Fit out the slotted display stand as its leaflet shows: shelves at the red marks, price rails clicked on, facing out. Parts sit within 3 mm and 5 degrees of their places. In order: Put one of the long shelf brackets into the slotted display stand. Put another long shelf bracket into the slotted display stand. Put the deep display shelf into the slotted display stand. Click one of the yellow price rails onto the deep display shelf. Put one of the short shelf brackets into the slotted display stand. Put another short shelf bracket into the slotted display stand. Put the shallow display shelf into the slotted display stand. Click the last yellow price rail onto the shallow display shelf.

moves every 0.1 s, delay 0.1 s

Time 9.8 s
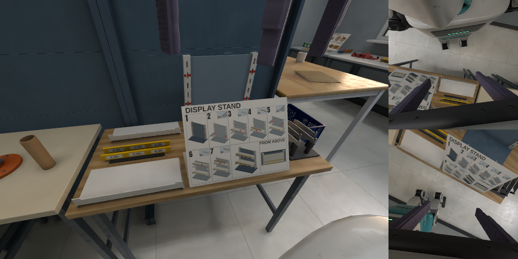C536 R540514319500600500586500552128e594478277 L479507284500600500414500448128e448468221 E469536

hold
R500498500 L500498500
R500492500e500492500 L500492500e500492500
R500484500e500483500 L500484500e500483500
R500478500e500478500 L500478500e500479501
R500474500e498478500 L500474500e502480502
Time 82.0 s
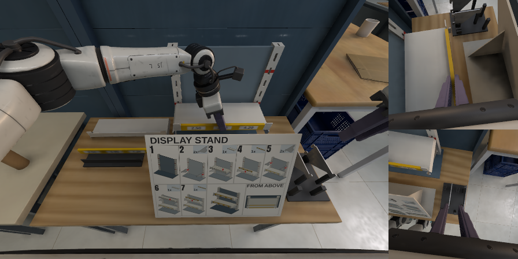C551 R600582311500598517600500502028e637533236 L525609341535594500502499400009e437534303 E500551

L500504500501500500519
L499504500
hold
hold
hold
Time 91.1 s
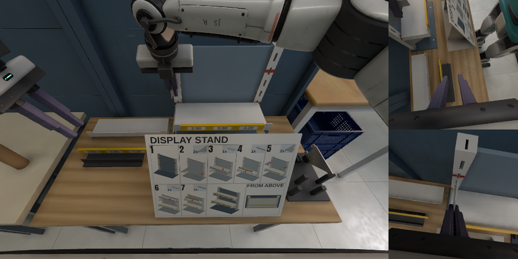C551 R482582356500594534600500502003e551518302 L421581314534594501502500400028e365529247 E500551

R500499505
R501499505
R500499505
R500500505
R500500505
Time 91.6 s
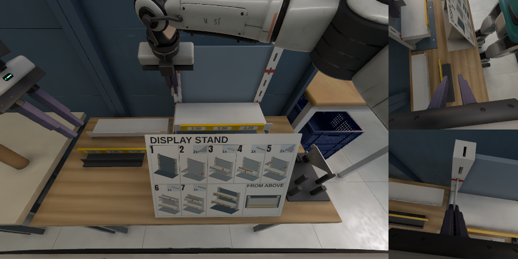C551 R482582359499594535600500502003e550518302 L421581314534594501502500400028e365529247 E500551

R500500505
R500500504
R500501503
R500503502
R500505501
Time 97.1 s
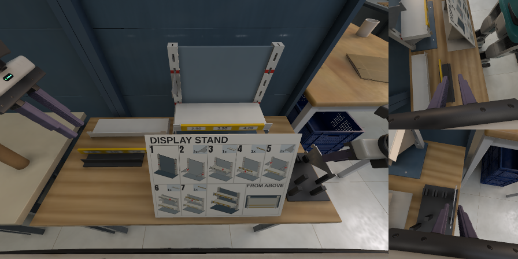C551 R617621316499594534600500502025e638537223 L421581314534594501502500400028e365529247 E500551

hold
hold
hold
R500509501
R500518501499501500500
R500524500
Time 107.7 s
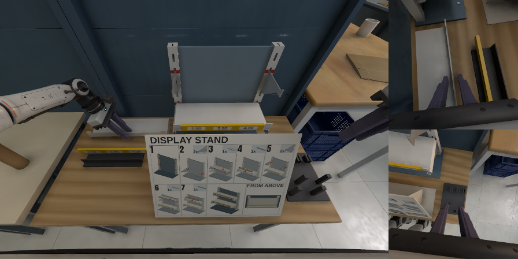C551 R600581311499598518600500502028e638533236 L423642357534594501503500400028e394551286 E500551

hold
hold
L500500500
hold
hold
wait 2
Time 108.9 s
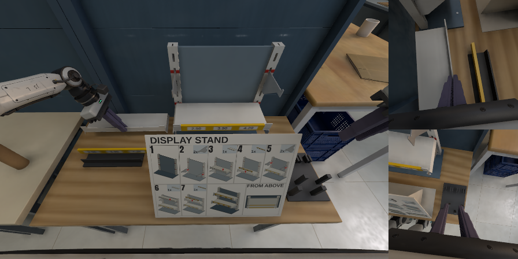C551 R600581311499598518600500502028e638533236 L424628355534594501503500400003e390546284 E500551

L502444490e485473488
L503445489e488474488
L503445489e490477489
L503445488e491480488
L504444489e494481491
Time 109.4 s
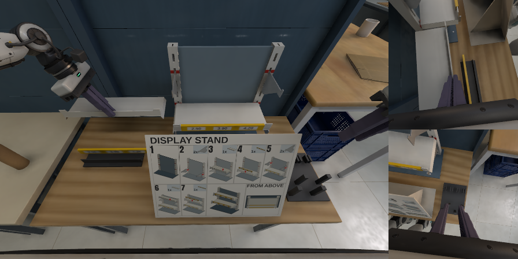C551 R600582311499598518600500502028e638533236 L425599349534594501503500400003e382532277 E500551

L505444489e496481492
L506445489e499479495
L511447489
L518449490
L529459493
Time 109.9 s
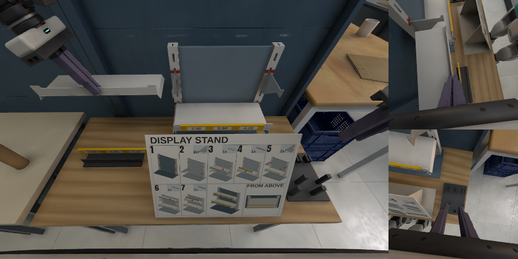C551 R600582311500598518600500502028e638533236 L429569343534594501503500400003e380521273 E500551

L539470495
L547481497
L553487498
L555493499e523488517
L555495499e525488517
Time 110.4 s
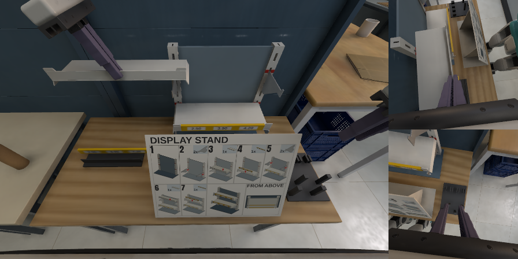C551 R600582311500598518600500502028e638533236 L450557341534594501503500400003e388514280 E500551

L555497499e528491518
L555497500501501499500e530492517
L554497500
L554498500
L555499501
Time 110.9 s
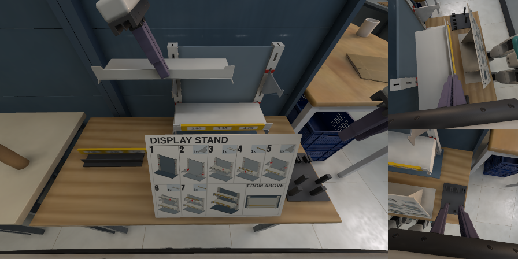C551 R600582311500598518600500502028e638533236 L481556341534594500502499400003e405508290 E500551

L555499502
L555501503
L554503505
L550507509
L544512514
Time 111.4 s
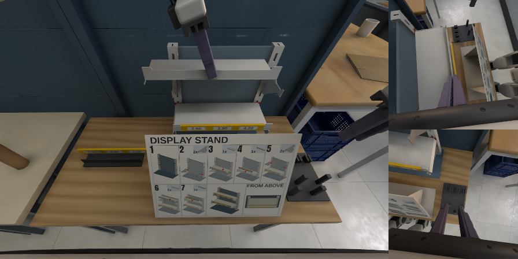C551 R600582311500598518600500502028e637533236 L514558343534594500502499400003e430507298 E500551

L529517515
L514518512
L504511508
hold
hold
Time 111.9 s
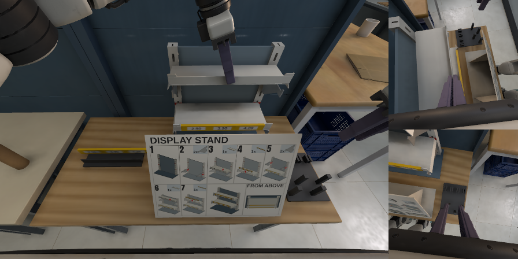C551 R600582311500598518600500502028e638533236 L526565348535594500502499400003e446513300 E500551

hold
hold
L499499500501500500500
L500500501
L500503502
L500507503502501500500
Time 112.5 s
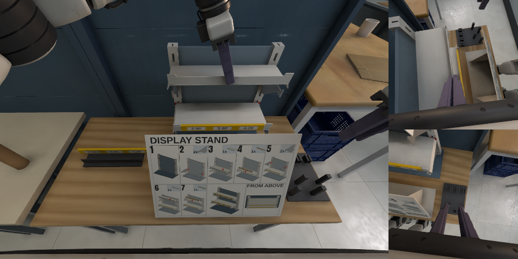C551 R600582311499598518600500502028e638533236 L525566349534594501502500400003e445513300 E500551

L500509504
L499509503
L499509503
L500507502
L500505501
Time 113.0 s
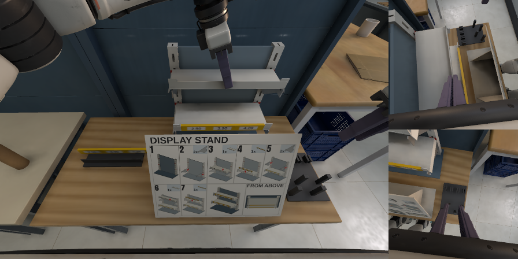C551 R600582311499598518600500502028e637533236 L525570350534594502501501400003e445515301 E500551

L500503500
hold
hold
L500500501
L500500501500500500525
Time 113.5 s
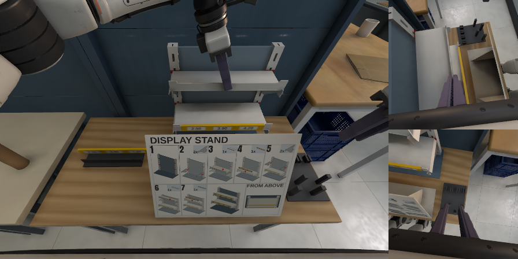C551 R600582311499598518600500502028e638533236 L525572351534594502501501400003e445516301 E500551

hold
hold
hold
hold
hold
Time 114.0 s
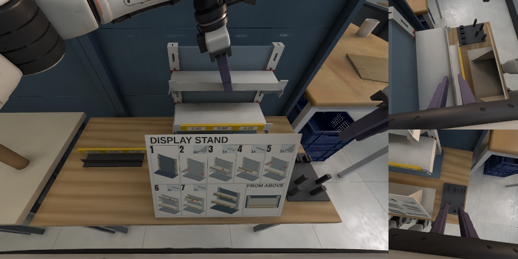C551 R600582311499598518600500502028e638533236 L525572351534594502501501400028e445516301 E500551

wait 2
L500485499
L498471498
L489470492e490481495
L478477486e472482495
L465488481e456488496
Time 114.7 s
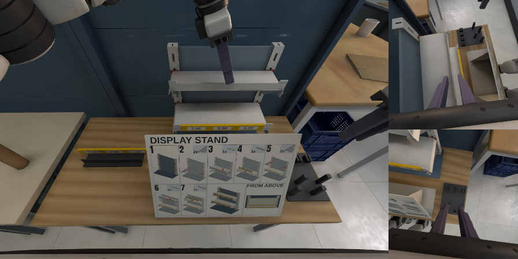C551 R600582311499598518600500502028e637533236 L523563349534594502501502400028e444511300 E500551

L458499477e447494494
L455510477499500500500
L455517479
L455522483
L455525488
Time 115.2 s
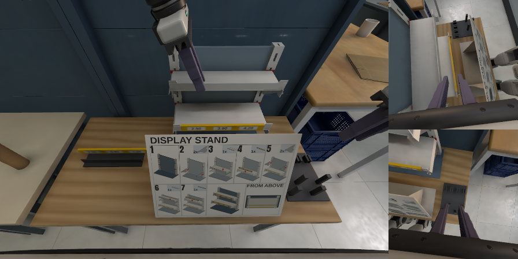C551 R600582311499598518600500502028e638533236 L504563339535594503502502400028e416509295 E500551

L456527491
L456529494
L456528497e468514483
L456529499e471513482
L456529500
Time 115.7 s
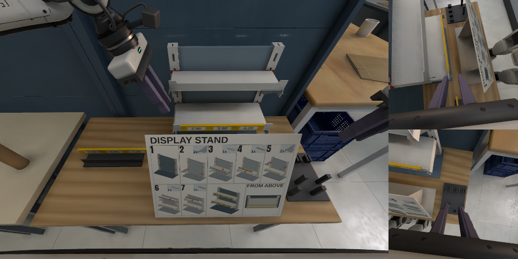C551 R600582311499598518600500502028e638533236 L477579333535594502502502400028e394517286 E500551

L456529501
L456528502
L457529502
L457529502
L456529502
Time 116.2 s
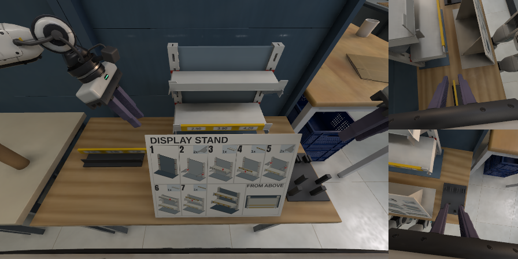C551 R600582311499598518600500502028e638533236 L453595334535594502501501400028e381527276 E500551

L457530502
L458530503e491509488
L459531503
L460533502
L464536502499500501500
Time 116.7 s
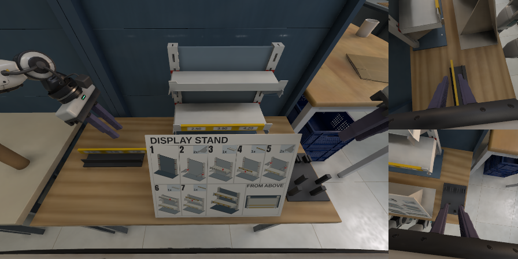C551 R600582311499598518600500502028e637533236 L429611335535594501501501400028e374534267 E500551

L470537502
L482534502
L492526501
L498514500
hold
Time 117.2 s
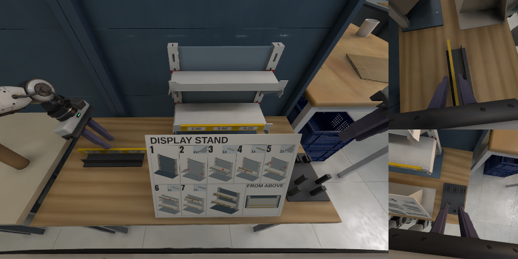C551 R600582311499598518600500502028e638533236 L416630335534594500501500400028e374541267 E500551

hold
hold
L500507501
L500515501
L500521501
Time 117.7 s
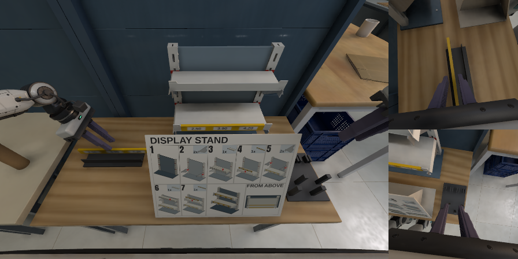C551 R600582311499598518600500502028e637533236 L416632335534594501501500400028e374541267 E500551

L499522501
L500520500
L500515500
L500508500
hold
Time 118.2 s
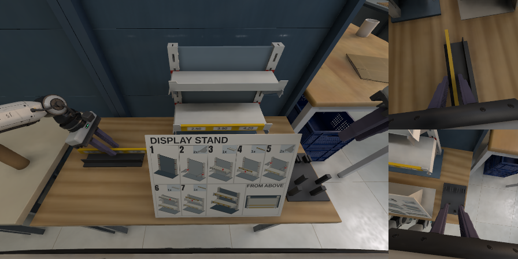C551 R600582311499598518600500502028e638533236 L415643336534594500501500400028e377546270 E500551

hold
L500500500500500500472
hold
hold
hold
hold
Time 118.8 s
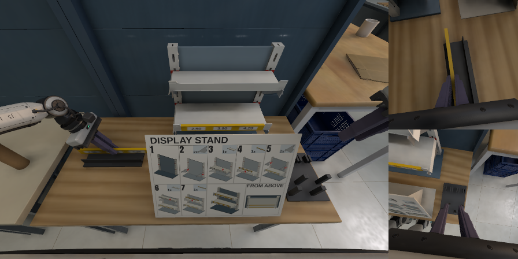C551 R600582311499598518600500502028e637533236 L415643336534594500501500400009e377546270 E500551

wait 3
L500487501e497491497
L501473500e494485494
L508462498e493483492
L517456496e493482491
L526456494500500499500e496483496
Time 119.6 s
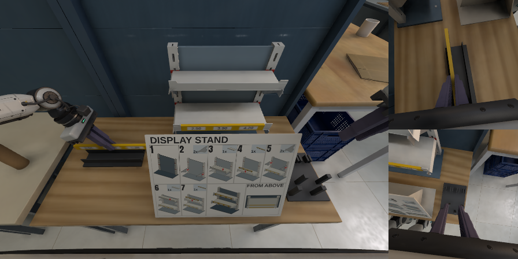C551 R600582311499598518600500502028e638533236 L417633335534594501502501400009e375541268 E500551

L532459492
L537462491
L539464492
L540465494
L542466496
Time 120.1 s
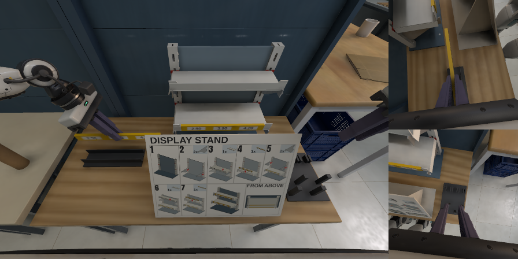C551 R600582311500598518600500502028e638533236 L435610332534594502502501400009e374533267 E500551

L543468499
L544468502e519483522
L544469504e522482523
L544470506500500500500e526482524
L543470507
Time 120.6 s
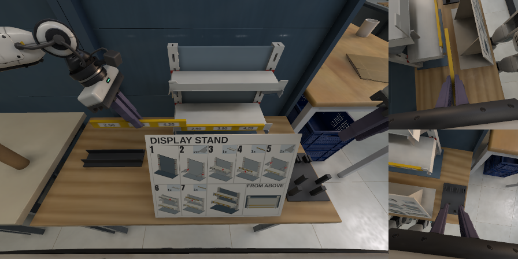C551 R600582311500598518600500502028e638533236 L459592332534594501502500400009e383525278 E500551

L544470507
L544471508
L544471508
L544471509
L544471510
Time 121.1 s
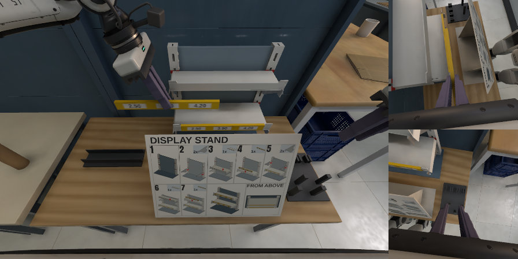C551 R600582311500598518600500502028e638533236 L480578335534594501502500400009e400516290 E500551

L544472511
L545473512e546485511
L546476514e550487509
L545480516e553492507
L543488518e554498505
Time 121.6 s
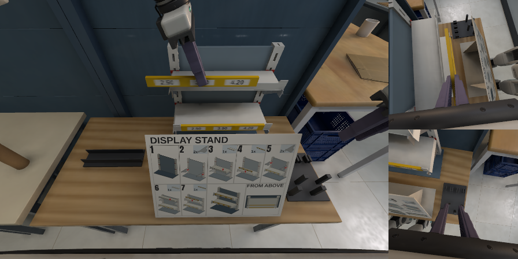C551 R600582311500598518600500502028e638533236 L505562342534594500501500400009e426508297 E500551

L539497519
L527509514
L514517508
L504513504
L500504502
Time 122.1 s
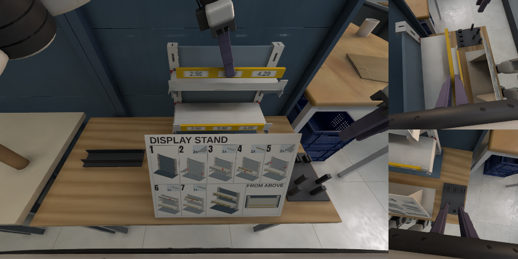C551 R600582311500598518600500502028e637533236 L525560350534594500501500400009e448511299 E500551

hold
hold
L500504500
L499507501
L499510501499501500500
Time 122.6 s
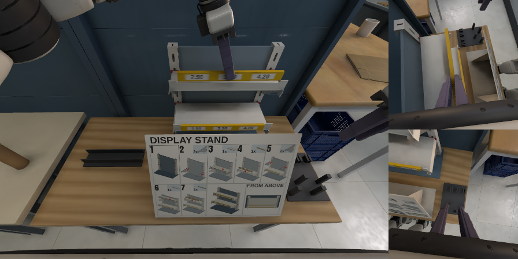C551 R600581311499598518600500502028e638533236 L525564350534594501502501400009e448511299 E500551

L500512500
L500513500
L500513500
L499513500
L499512500
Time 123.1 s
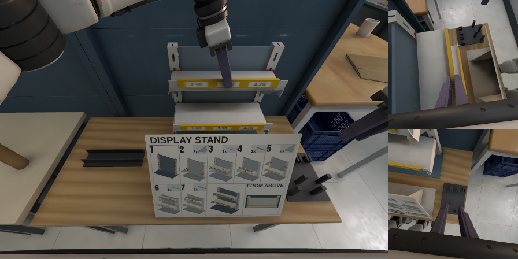C551 R600581311499598518600500502028e637533236 L525570351534594500501500400009e447515301 E500551

L500510500
L500513500
L500515500
L499517500
L499517500
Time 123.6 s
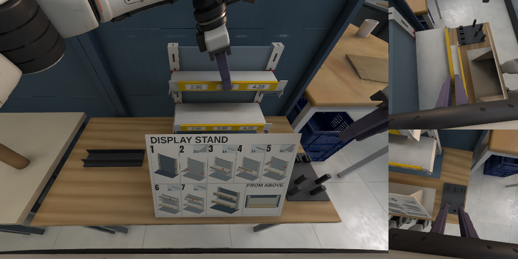C551 R600581311500598518600500502028e638533236 L525572351535594501501501400009e446516302 E500551

L499516500
L500511500
L500505500
L500500500
L501497500
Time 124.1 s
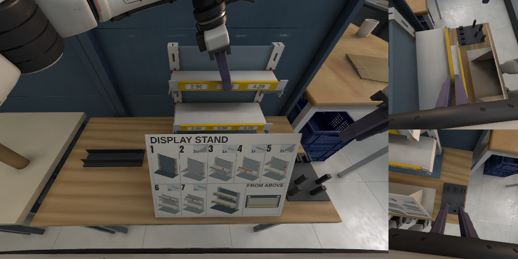C551 R600581311500598518600500502028e638533236 L525571351535594501501500400009e445516301 E500551

L501496500
hold
hold
hold
L499501500
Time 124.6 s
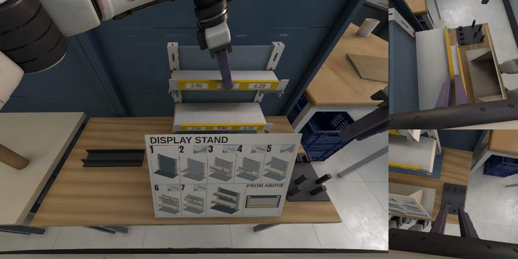C551 R600581311499598518600500502028e637533236 L525571351534594500501499400009e447516301 E500551

L499504500501500501519
hold
hold
hold
hold
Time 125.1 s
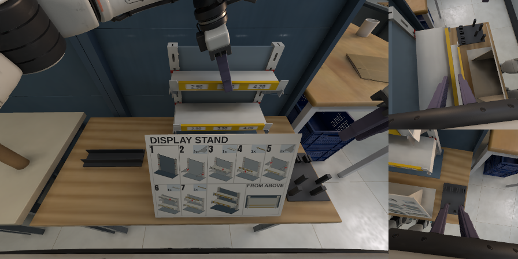C551 R600581311499598518600500502028e637533236 L525572351534594501501500400028e446516301 E500551

hold
L500487500
L499473499
L490469493
L478474486
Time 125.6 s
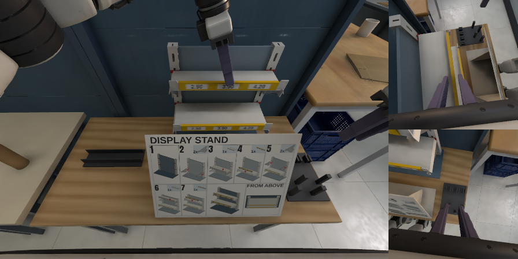C551 R600582311499598518600500502028e637533236 L524564350533594500501500400028e447513300 E500551

L467480480
L461487475e449486492
L458491473
L457494473
L457496473
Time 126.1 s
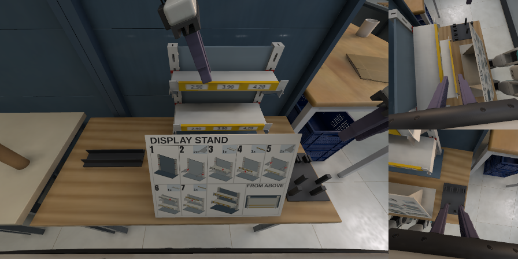C551 R600582311499598518600500502028e637533236 L505556338534594501501501400028e424506296 E500551

L457497473
L458497473
L460497474
L468499479
L477500485e480501485
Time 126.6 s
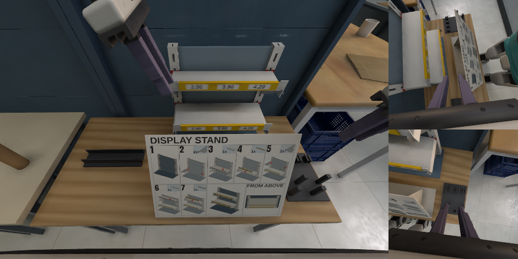C551 R600582311499598518600500502028e638533236 L483554323534594501501501400028e399506285 E500551

L488500492
hold
hold
hold
L500500500
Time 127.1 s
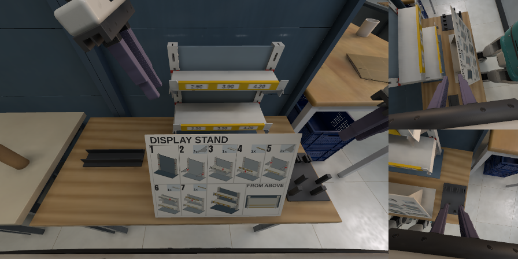C551 R600581311499598518600500502028e637533236 L478554320534594501501500400028e393506281 E500551

hold
hold
hold
hold
hold
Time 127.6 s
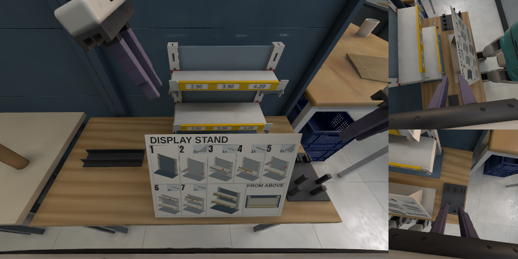C551 R600581311499598518600500502028e638533236 L478554320534594500501500400028e393506281 E500551

hold
hold
hold
hold
hold
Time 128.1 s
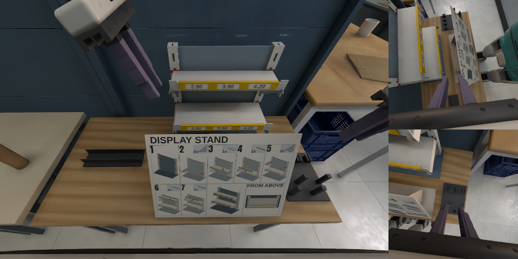C551 R600581311499598518600500502028e638533236 L478554320534594500501500400028e393506281 E500551

done
